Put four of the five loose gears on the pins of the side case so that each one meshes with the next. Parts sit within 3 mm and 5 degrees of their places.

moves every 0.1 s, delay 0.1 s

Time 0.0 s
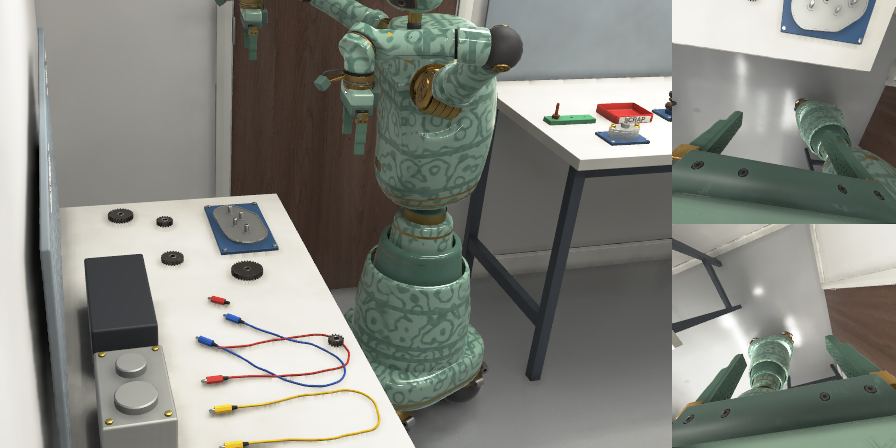C528 R455684845499600500480500598110e492647905 L526685690500600501480499598110e598625688

hold
B501503497
B505511490
L500500499 B511522480
B517532470
R499500497 B521541462
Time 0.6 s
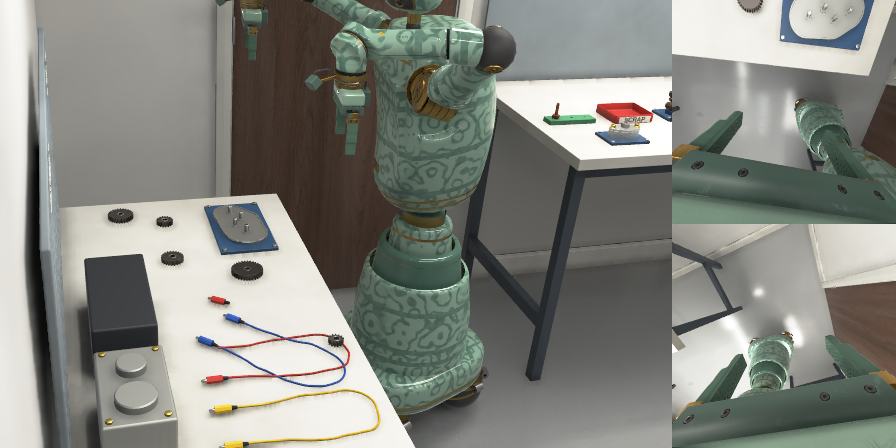C528 R455684844499600499484500599110e494647903 L520684686500600501484499599110e594625683

B524547456
R501499500 B526551452
B528553449
B528552450
B526549453
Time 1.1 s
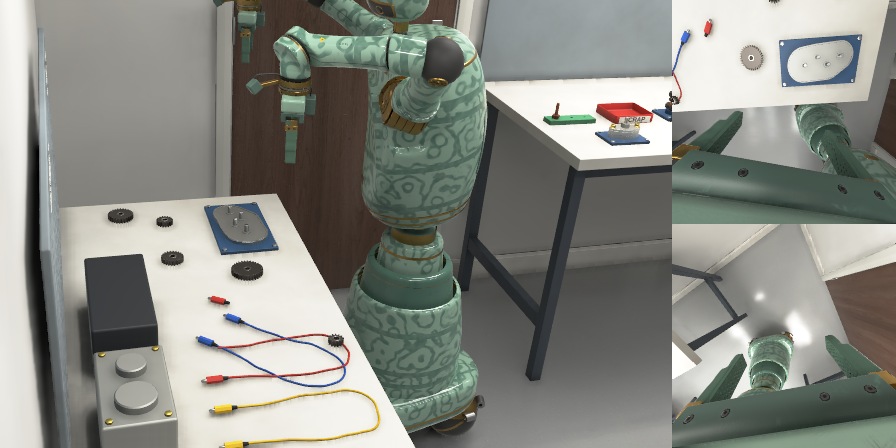C528 R454684838499600500501500600110e502647890 L490685672500600501501499600110e564625657

B522544459
B518537466
B514528474
B509518483
hold
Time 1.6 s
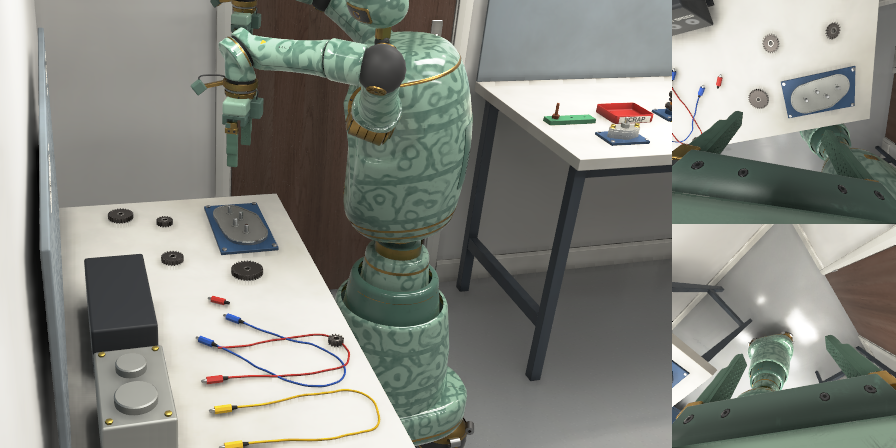C528 R451684834499600500514500599110e506647879 L466685664501600501514499599110e534625638

hold
L503499500500501500460 B500500500
L506503493500503500460
L510507483500506500460
L519510472500509500473
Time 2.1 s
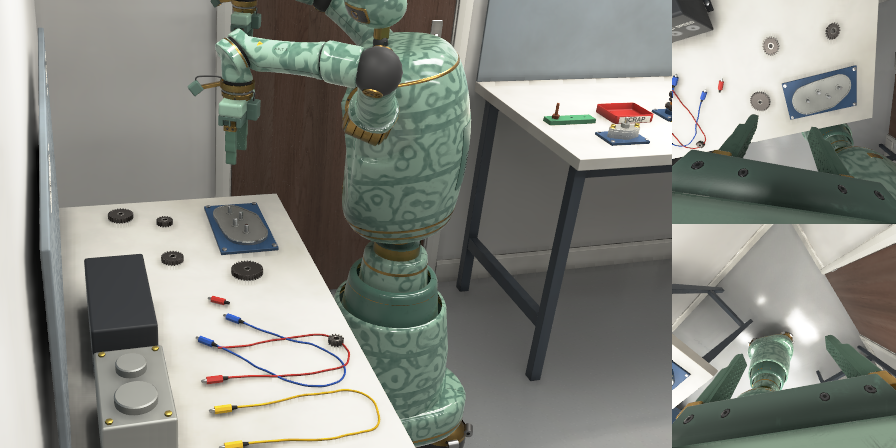C528 R451684834499600500515500599110e507647878 L466686662501600501518499598070e532626636

L527513463500511500500
L531517458499513500500
L532518455499513499500
L533518455499513499500
L534518454499512499500
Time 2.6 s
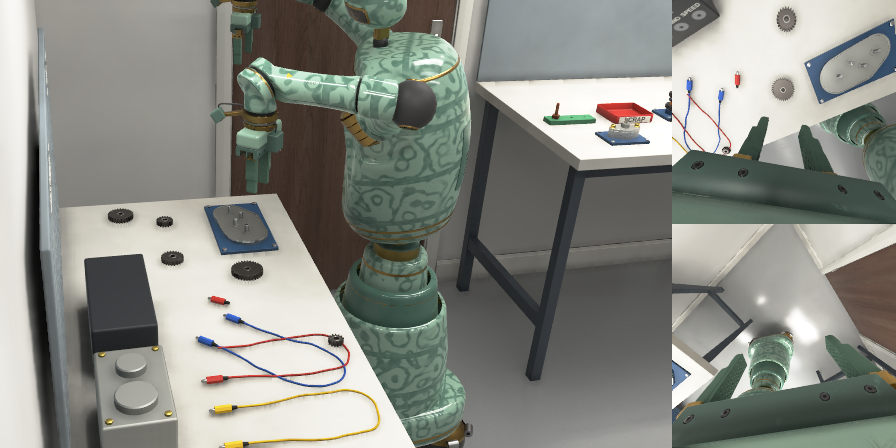C528 R451684834499600500515500599110e507647878 L480694642500600501539499592043e549639630

L534518454499512499500
L533517454499513499500e529523502
L533517454499513500500e527525503
L533518454500513500500e523525503
L534518454499512499500e518524503
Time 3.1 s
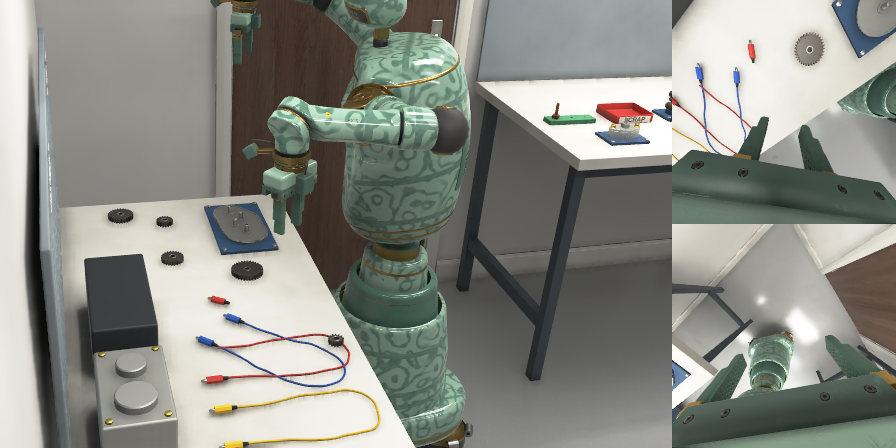C528 R452684834499600500515500599110e507647878 L496704618500600501559499580043e566651631

L534518455499512499500e514524502
L533520456499512499500e512525502
L532523456499513499500e509527501
L530529459499513500500e504530499
L527535464500512500500e502533499
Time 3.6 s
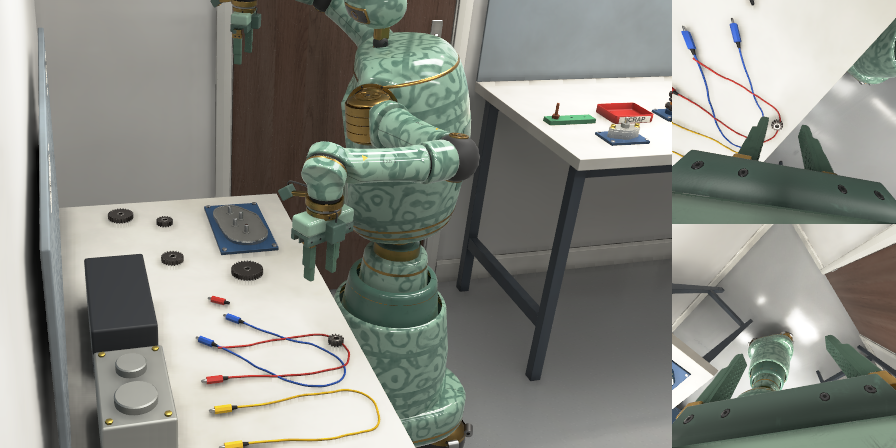C528 R452684834499600500515500599110e507647878 L512715594500600501577499564043e573665632

L521540473499512499500e500534500
L515540481499512499500e500532502
L508533489499510500500
L504523495499507500500
L503513498499504500500
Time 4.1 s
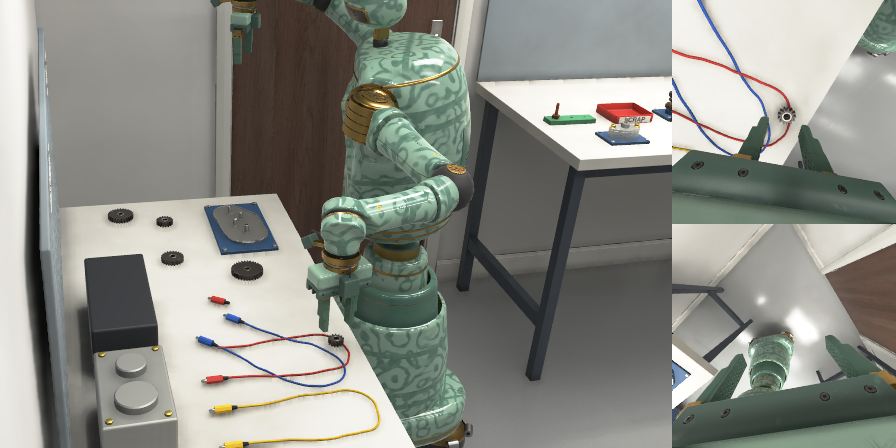C528 R452684834499600500515500599110e507647878 L520734583501600501588499547043e573681632

L502505499
hold
L501500500
hold
hold
L500505503
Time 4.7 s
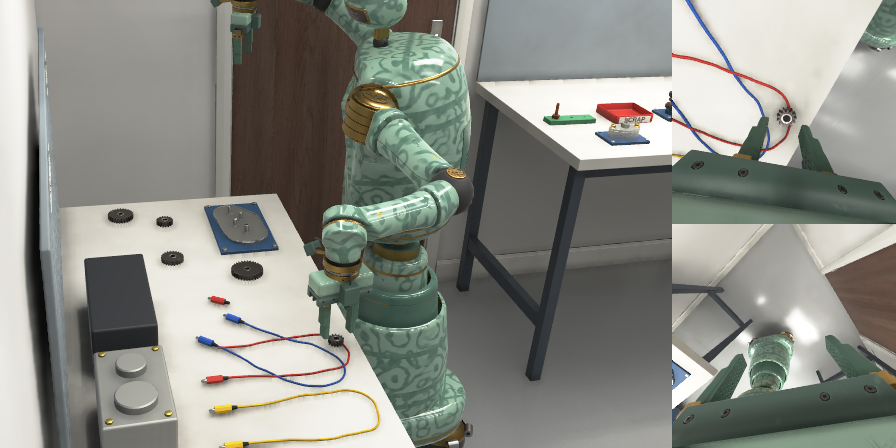C528 R452684834499600500515500599110e507647877 L520737583501600500589499545043e573683632

L500511505
L500512504
L500511503
L500508502
L501505501
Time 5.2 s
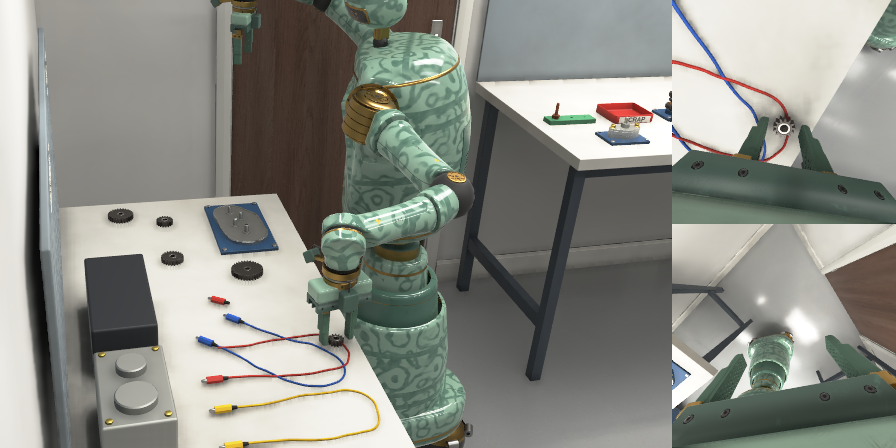C528 R452684834499600500515500599110e507647877 L520742585501600500589499545043e574686633

hold
hold
L500500500500500500460
L500500500500500500460e500504501
L500499500500500500462
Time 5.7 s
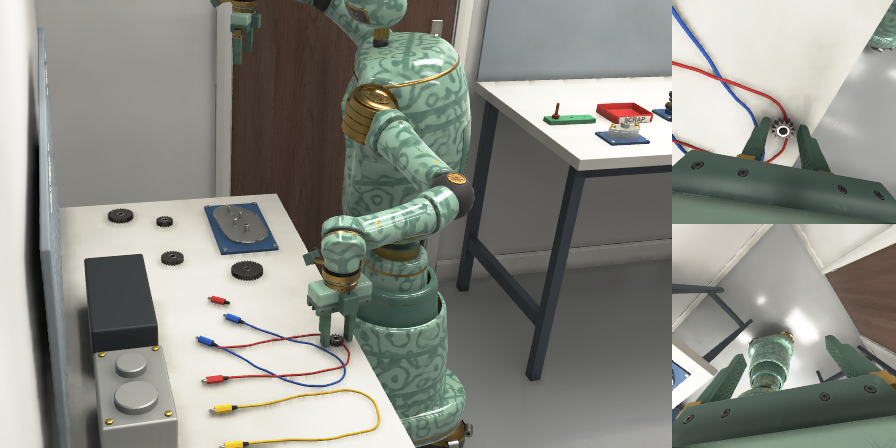C528 R452684834499600500515500599110e507647877 L520743585501600500589499545029e574686633

hold
hold
L500494500
L500487500
L500479500
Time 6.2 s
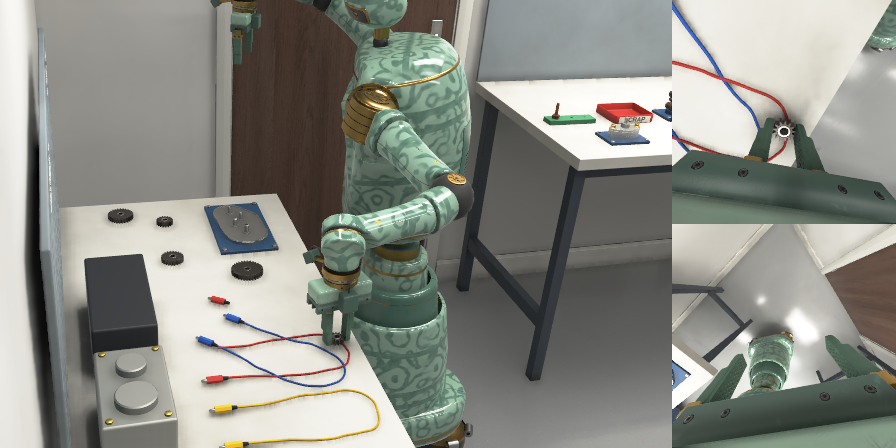C528 R452684834499600500515500599110e507647877 L520741585501600500589499545028e574687633

L500473500
L500476500e500487498
L500483500e500492499
L500491500e500498500
hold
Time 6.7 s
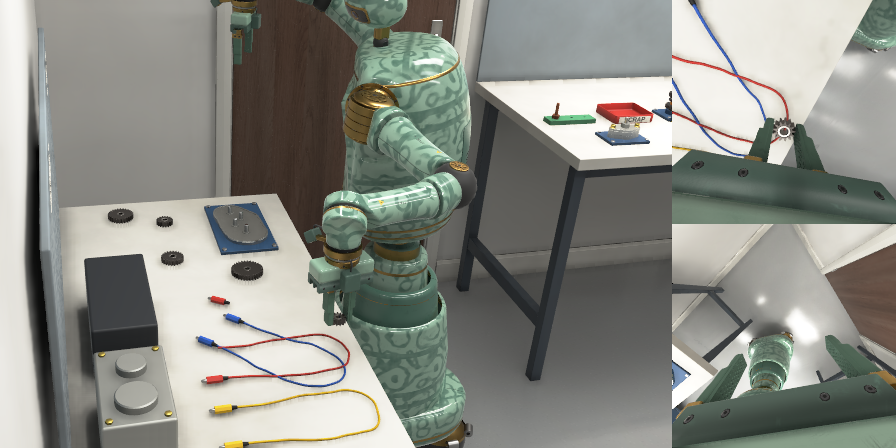C528 R452684834499600500515500599110e507647877 L520730585501600500589499545028e574680632

hold
hold
L496498506500501500500
L489495513
L481491523500502500500
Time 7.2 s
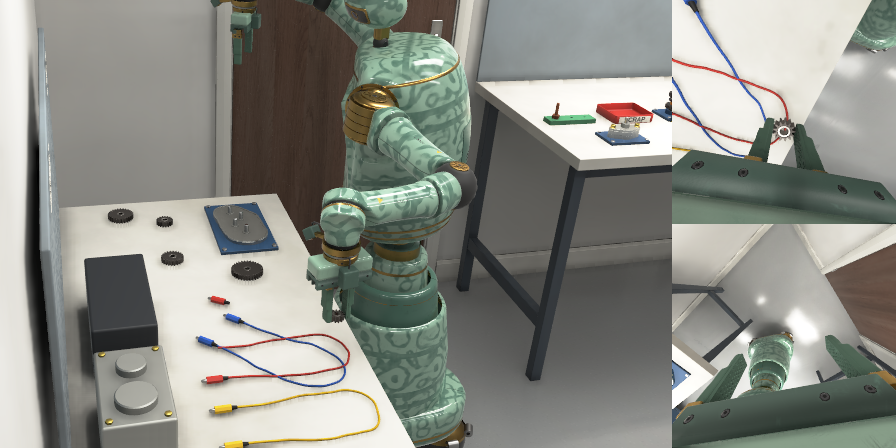C528 R452684834499600500515500599110e507647877 L519730587501600500590499544028e574680632

L474489532500503500500
L470491538500503500500e496490497
L468494542501503500500e492492495
L468497543501503501500e489492494
L468499544501503501500e485492492
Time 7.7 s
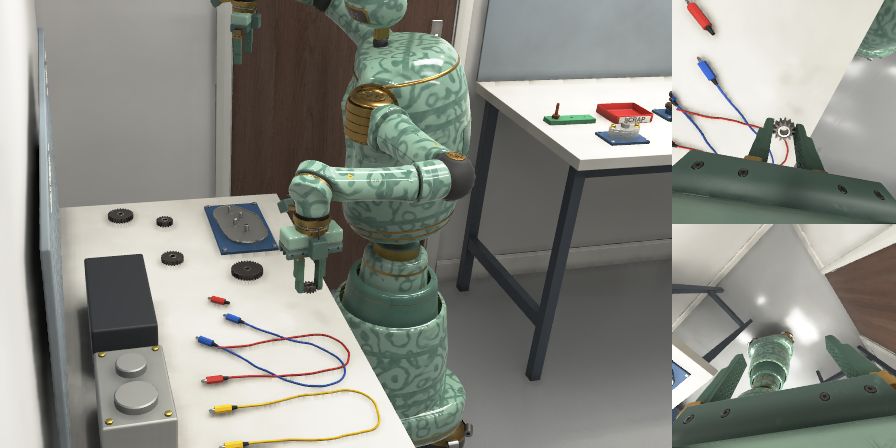C528 R452684834499600500515500599110e507647877 L504726605501600500592499540028e573674631

L469500544501503500500e483494491
L470500545500503500500e478494490
L471500545500503500500e475495490
L471499546501503500500e471495489
L472499546501503501500e467496490
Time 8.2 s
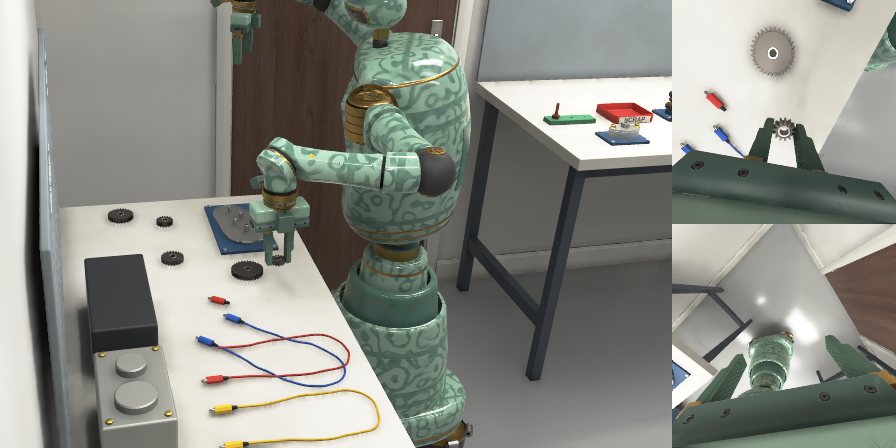C528 R452684834499600500515500599110e507647877 L489726629501600500594499535028e562671626

L473499547e465498490
L474500548500503500500e459498491
L475500548500503500500e454501493
L477500548501503500500
L477499549501503501500
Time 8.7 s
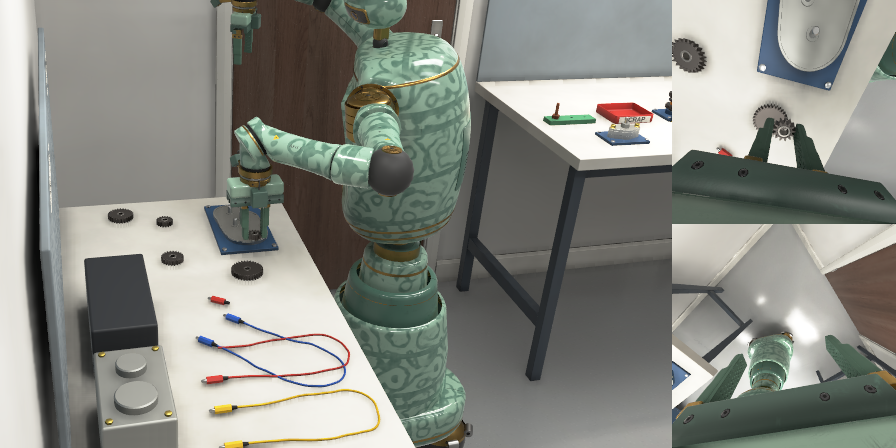C528 R451684834499600500515500599110e507647877 L475726655501600500595499530028e541670621

L478500550501503501500
L479500549501503501500
L481501546501503500500
L484503540500503500500
L488507529
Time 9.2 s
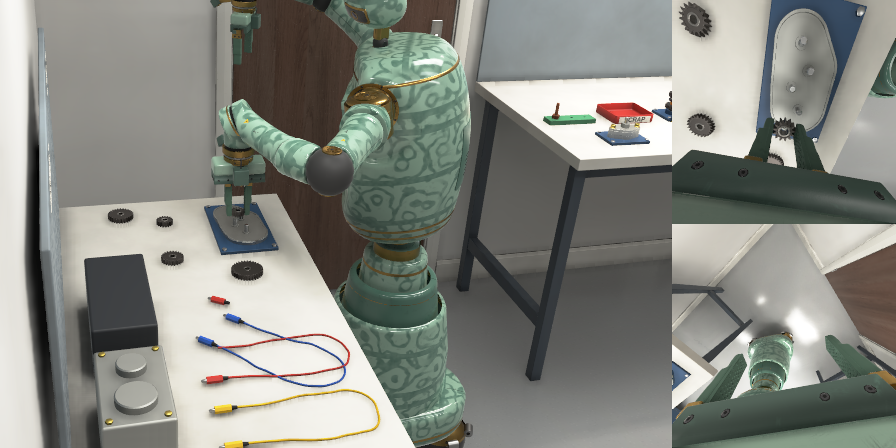C528 R451684834499600500515500599110e507647877 L465726680501600500597499525028e513673624

L493509518500501501500
L497507509501501500500
L499504503
L500502501
L500501501
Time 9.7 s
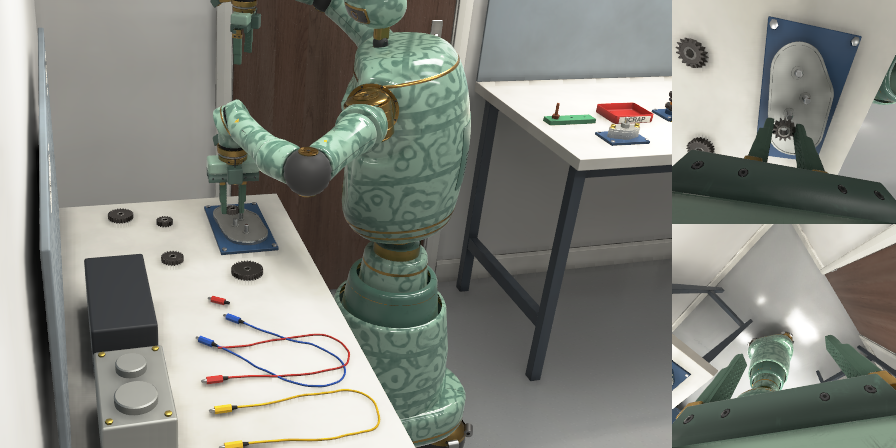C528 R452684834499600500515500599110e507647877 L462730688501600500597499523028e503676628

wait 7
L501499500
hold
L501499500
hold
hold
L503503503
L505506506
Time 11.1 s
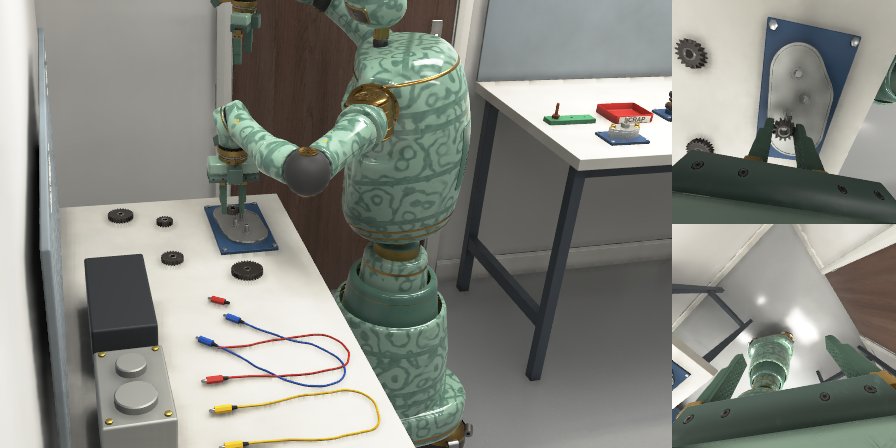C528 R452684834499600500515500599110e507647877 L462730688501600500597499523028e503676628

L504506505500501501500
L503506503
L502506501
L501506501
L500506500
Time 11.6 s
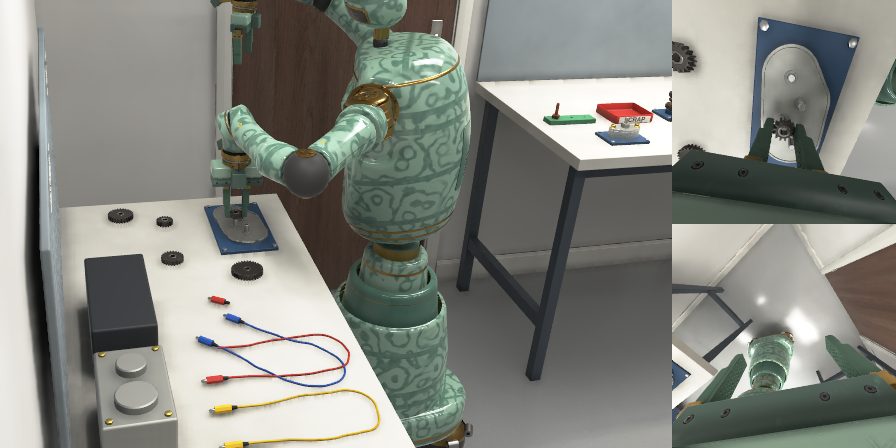C528 R452684834499600500515500599110e507647877 L464734690501600500597499522028e502677628

L500506500
L501506500
L501506500
L501505500
L501504500
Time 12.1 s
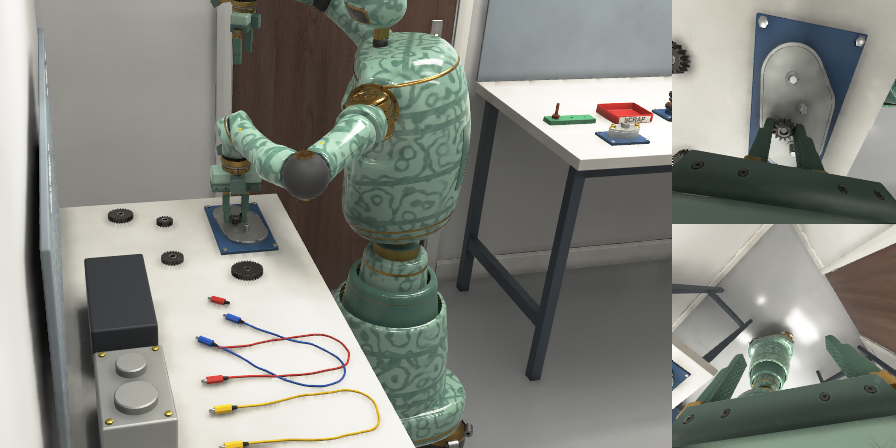C528 R451684834499600500515500599110e507647877 L463737690500600501597500522028e502678628

L501503500
L501502500
L501501500
hold
hold
L501500500500500499510
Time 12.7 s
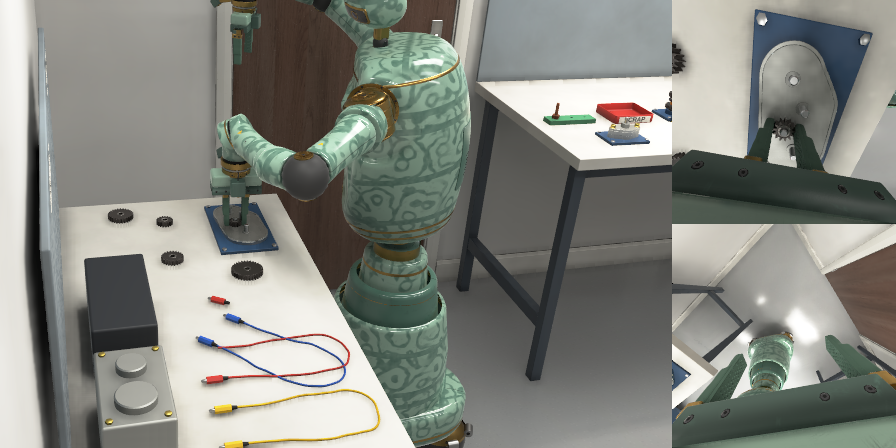C528 R452684834499600500515500599110e507647877 L463739690500600501597500522028e502678628

L501500500500500499507
L501500500
hold
hold
hold
L500492500
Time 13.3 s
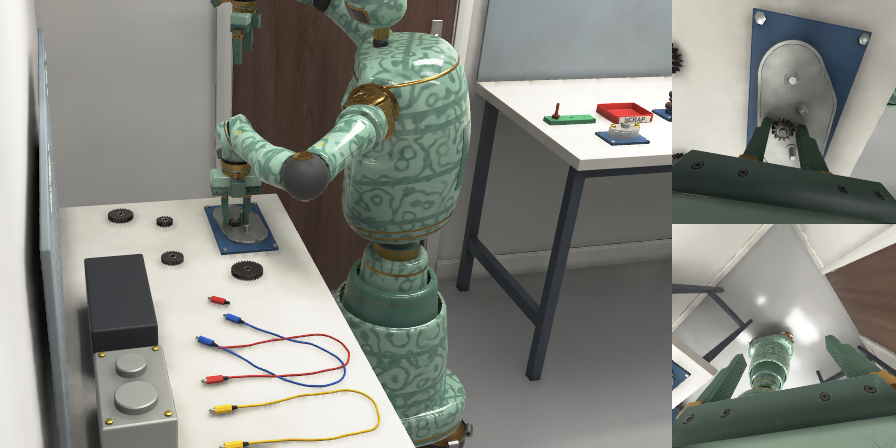C528 R452684834499600500515500599110e507647877 L463739690501600501597499522035e502678628

L499483498
L492474490
L484471479500500501535
L476478469
L470487461499501500500
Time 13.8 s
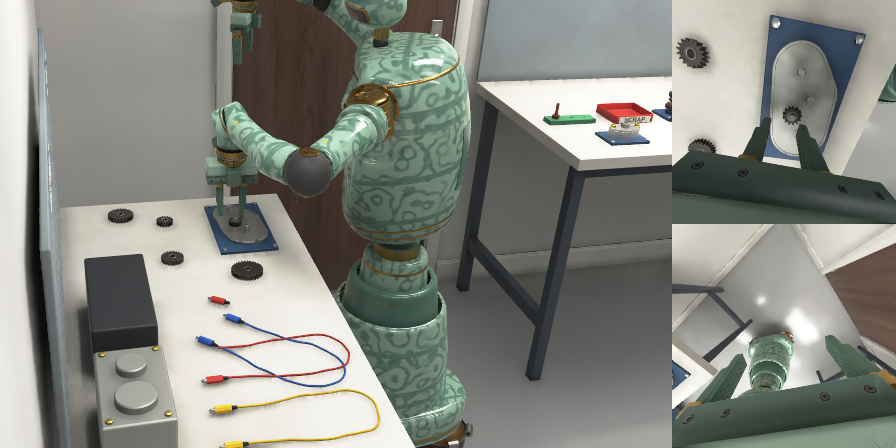C528 R452684834499600500515500599110e507647877 L460729686501600501597499522050e504676627

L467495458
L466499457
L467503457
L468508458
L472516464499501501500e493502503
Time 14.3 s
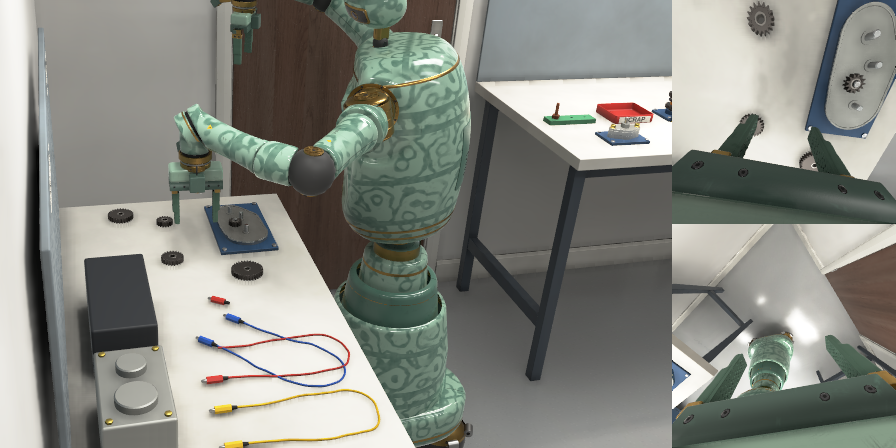C528 R452684834499600500515500599110e507647878 L442726664501600501598499521070e504675627

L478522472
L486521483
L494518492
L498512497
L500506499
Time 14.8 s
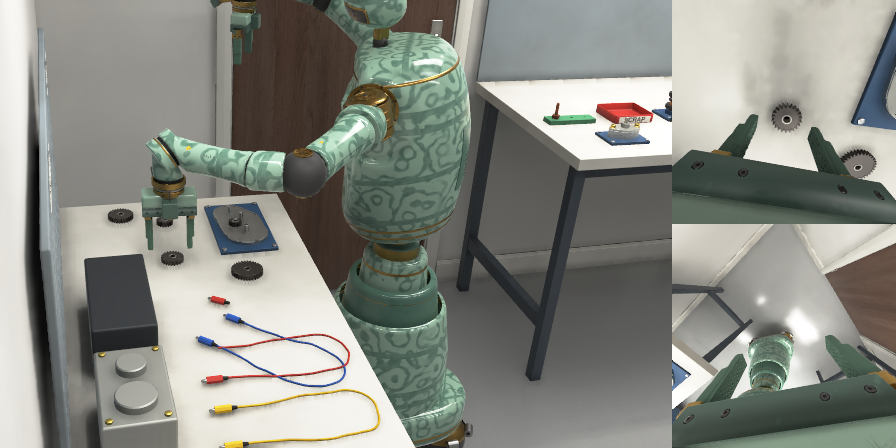C528 R451684834499600500515500599110e507647878 L432736652501600500598499521070e501677629

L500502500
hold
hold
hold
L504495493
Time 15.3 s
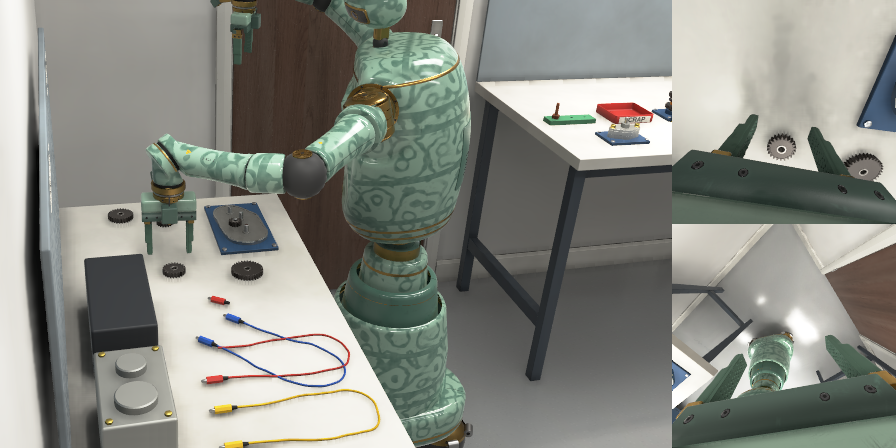C528 R452684834499600500515500599110e507647877 L432738651500600500598500521070e501678629

L507492486
L508497482
L508504483
L506505488
L503503494
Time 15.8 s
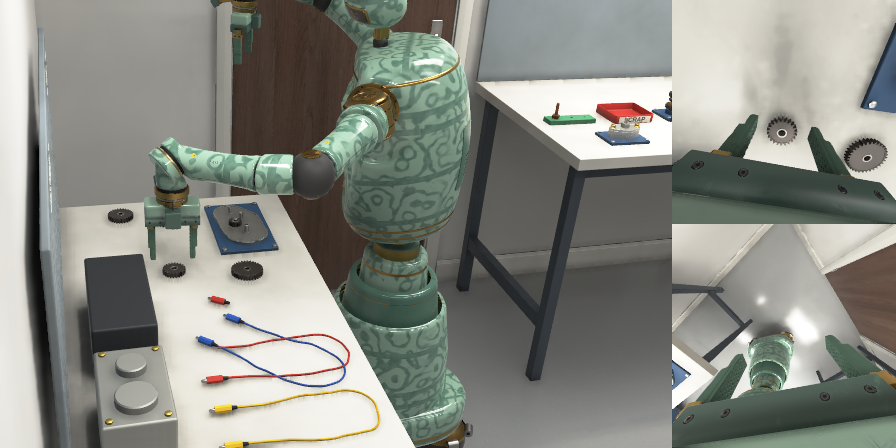C528 R452684834499600500515500599110e507647877 L435737644500600500598500521070e505676627

hold
hold
hold
L501501497
L502504494
L502507493
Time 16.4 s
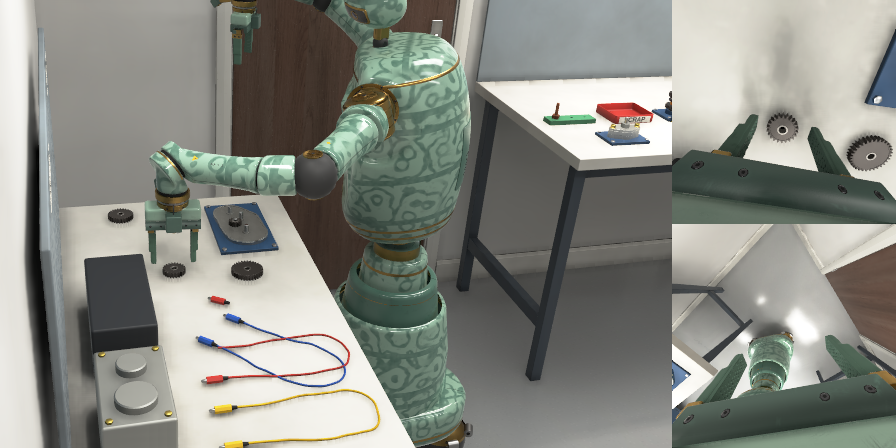C528 R451684834499600500515500599110e507647877 L435738642500600500598500521070e506676627

L502509493
L501509495
L501507498
L501505499
L501503500
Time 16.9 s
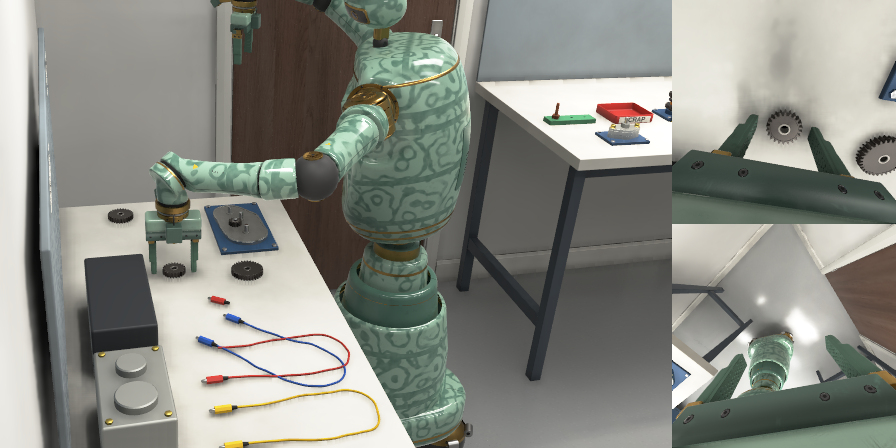C528 R451684834499600500515500599110e507647877 L436743640500600500598500521070e507677626

hold
L500500500
L500500500500500501460
L500500500500500501460
L501499500500500500460
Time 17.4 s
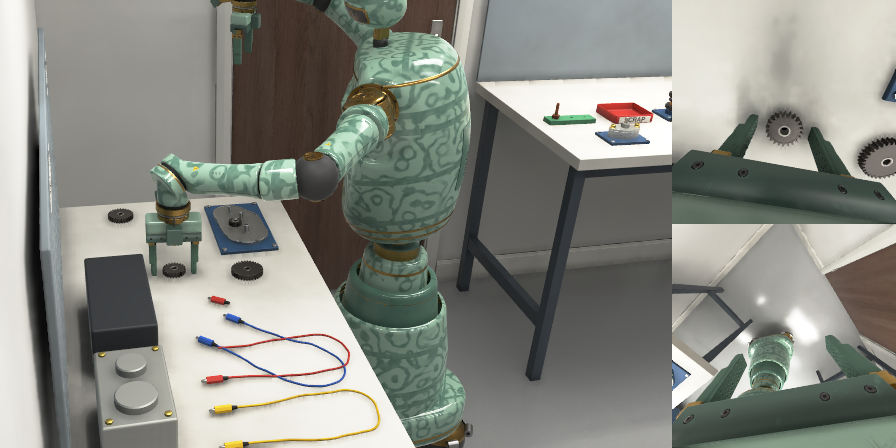C528 R452684834499600500515500599110e507647877 L436743640499600500598501521056e507677626

L500499500500500500460
L500498500500500500490
L500494500500500500490
L501487500500500500490
L501478500
L501473501
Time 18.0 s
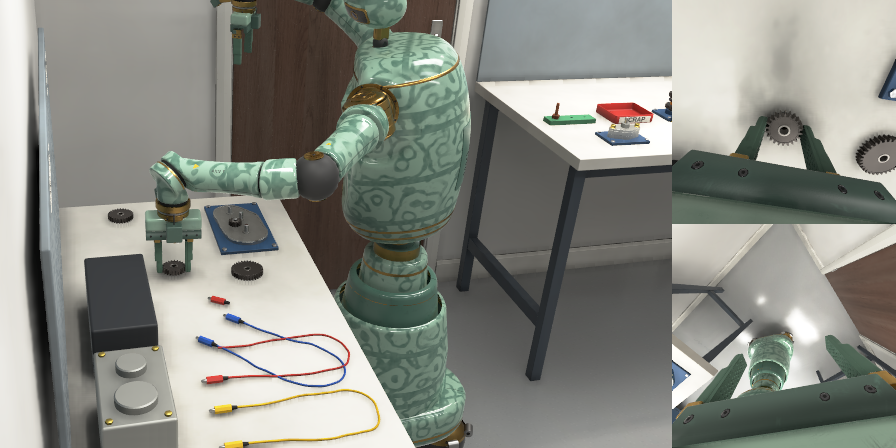C528 R451684834499600500515500599110e507647877 L436741640500600500598500521047e507677626

L500476501
L500483500
L500491500
hold
hold
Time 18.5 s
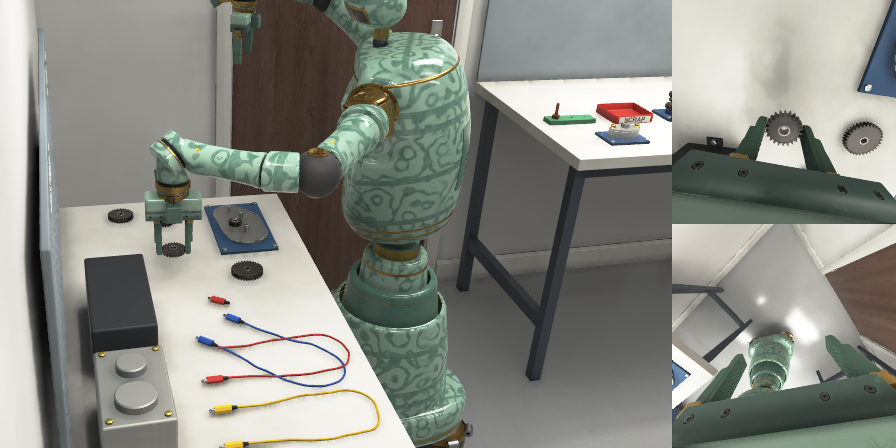C528 R451684834499600500515500599110e507647877 L436731640500600500598500521047e507675626

L501499500
L501499501
L504496507
L509494516500501500500
L515490529
L520489540500501500500
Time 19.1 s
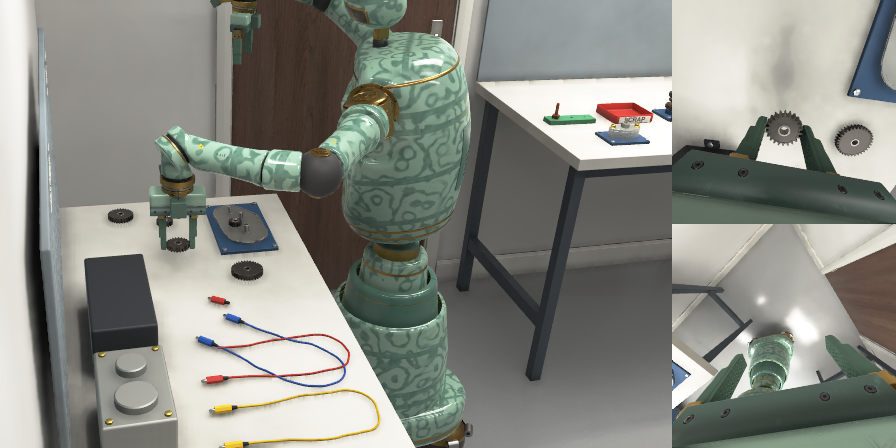C528 R451684834499600500515500599110e507647877 L438729645500600499598501520047e508675626

L524491548
L525494550501501500500
L526497551
L526498552501501499500
L526499552501502499500
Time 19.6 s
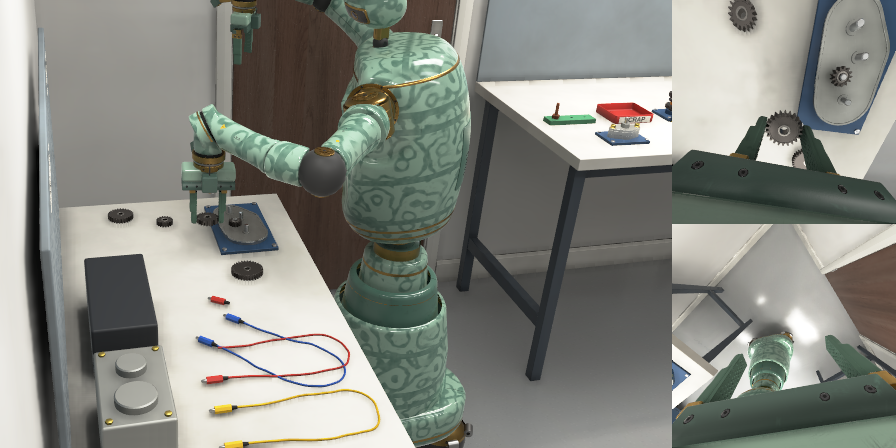C528 R452684834499600500515500599110e507647877 L452726670499600499598501519047e510674625

L526501552e481501507
L525503549
L521505543501501500500
L516509531
L510511519
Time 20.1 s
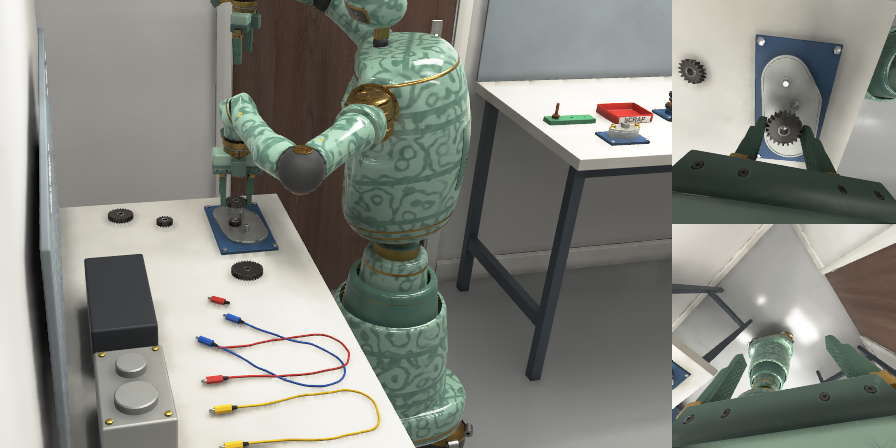C528 R452684834499600500515500599110e507647877 L464728694499600500599501516047e500676629

L505509509
L502506504
hold
L501500501
hold
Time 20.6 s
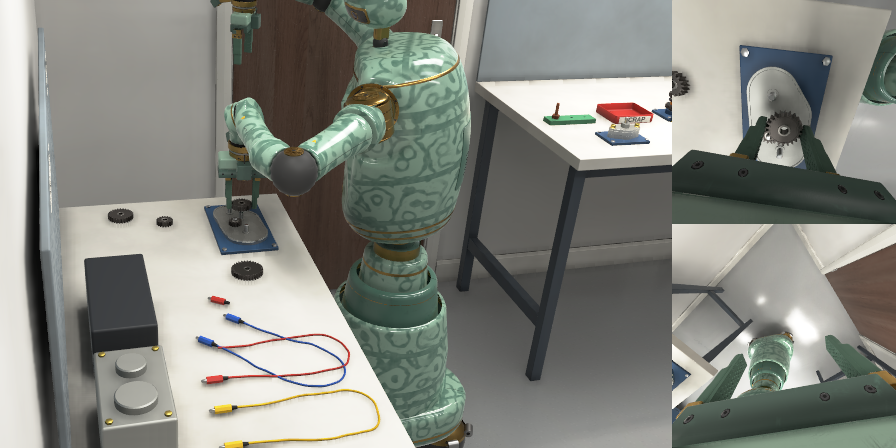C528 R451684834499600500515500599110e507647877 L466732698500600500599500516047e496678631

hold
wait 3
L500503499
L499507499
L500507499
L500506500
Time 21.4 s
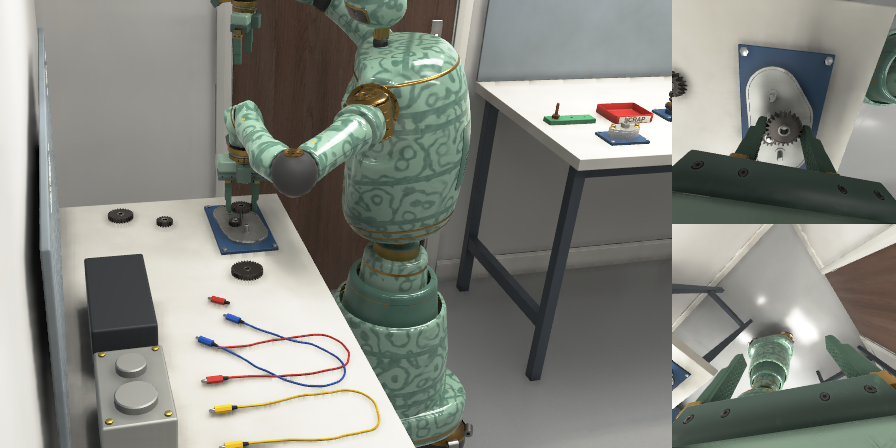C528 R452684834499600500515500599110e507647877 L466734698500600500599500516047e496678631

L501505500
L501505500
L500506500
L500506500
L500505500
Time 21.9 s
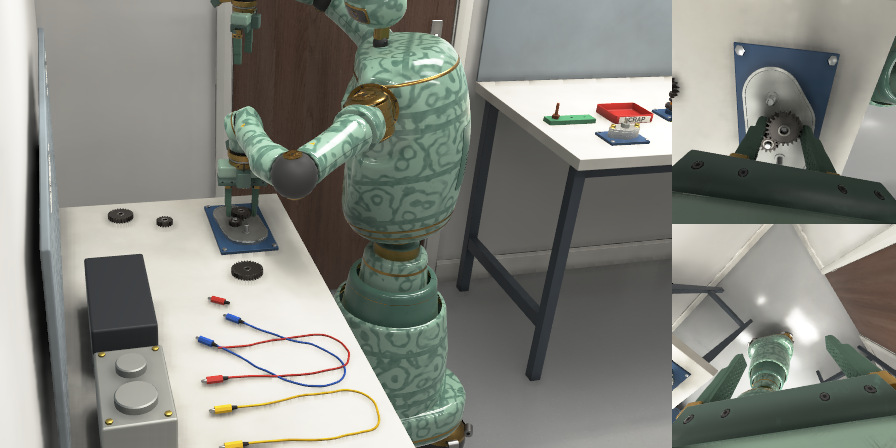C528 R452684834499600500515500599110e507647878 L466737698500600501599500516047e496679631

L501504500
L501503499
L500502500
L500501500499500500500
hold
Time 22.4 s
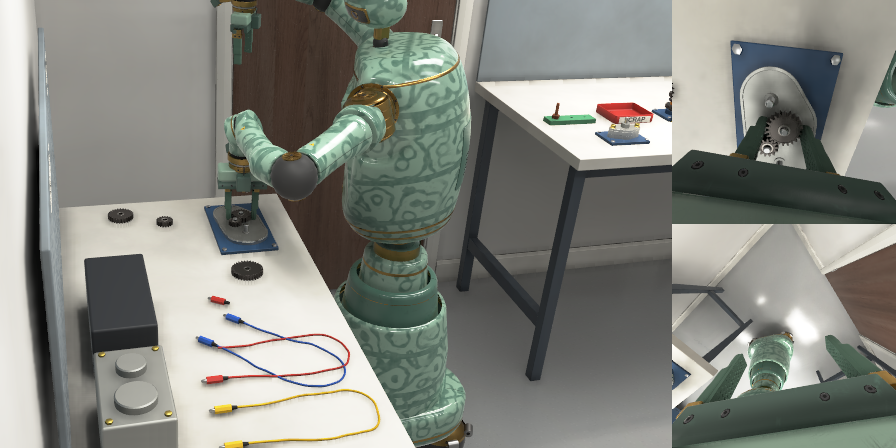C528 R452684834499600500515500599110e507647877 L466739698500600500599500516047e496680631

hold
L500501499500500500510
L501501499500500500507
L501501500
hold
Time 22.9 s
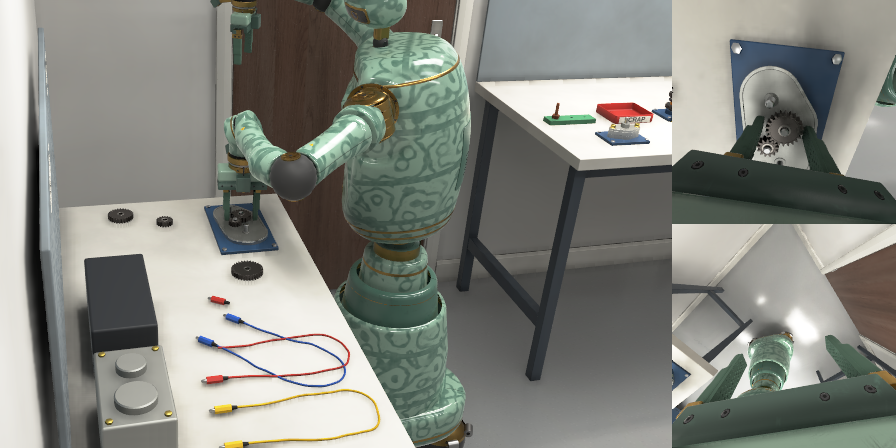C528 R451684834499600500515500599110e507647877 L466739698500600500599500516054e496680632

hold
hold
L500492500
L498484500
L490475499501499500500
L479471497501498500506
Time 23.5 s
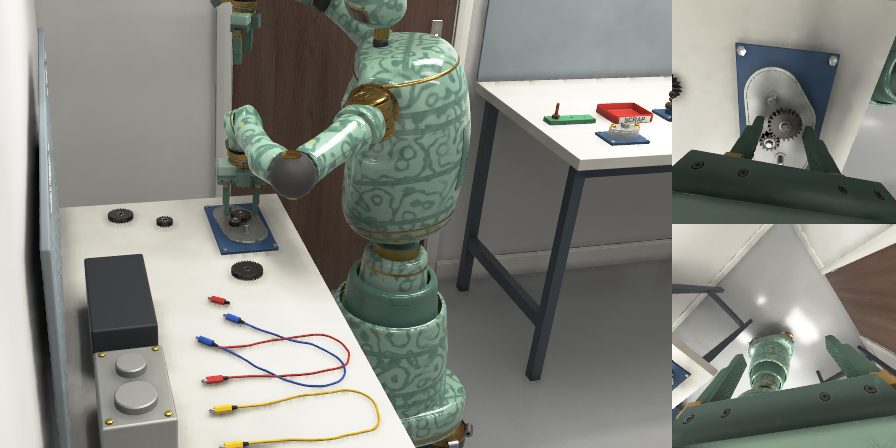C528 R452684834499600500515500599110e507647877 L465735698500600500599500516054e496679632

L465476496500497500500
L455486495500497500500
L450494494500497500500
L449499493500497500500
L450504493499496501500
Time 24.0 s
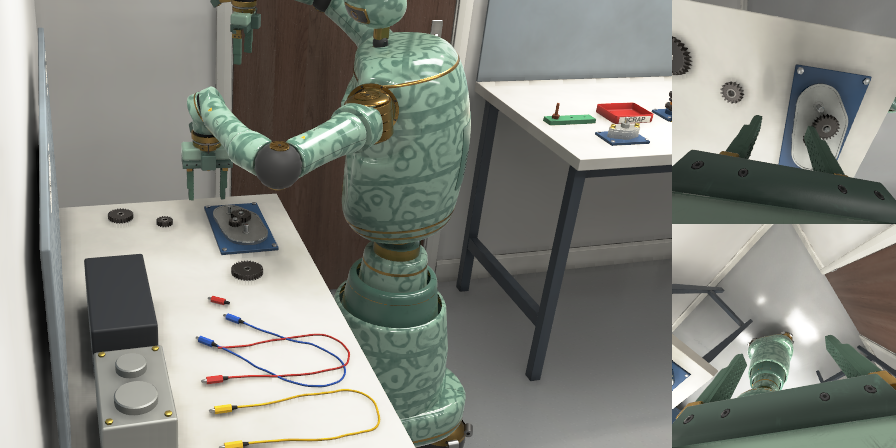C528 R451684834499600500515500599110e507647877 L443726695500600501598499521060e488677636

L451509494499496501500
L459516495500497501500
L469522496500497501500
L482521497500497501500
L492518498
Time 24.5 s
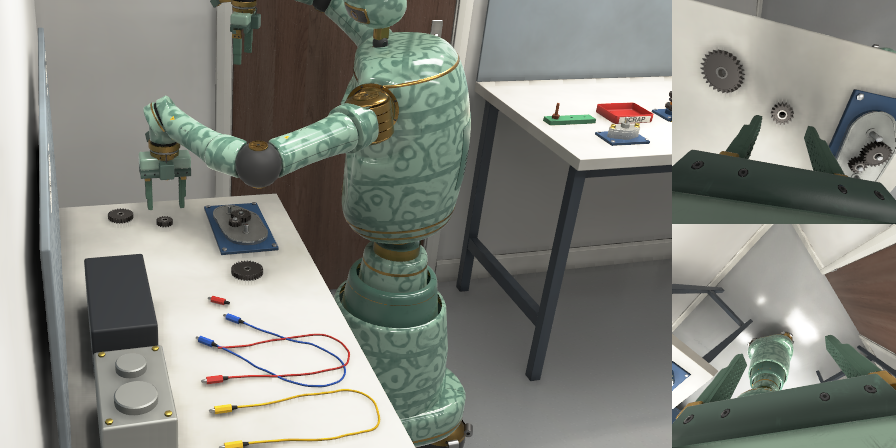C528 R451684834499600500515500599110e507647877 L422734693501600501596499528060e478681646

L498511499499499501500
L500506500
L500502500500500501500
hold
hold
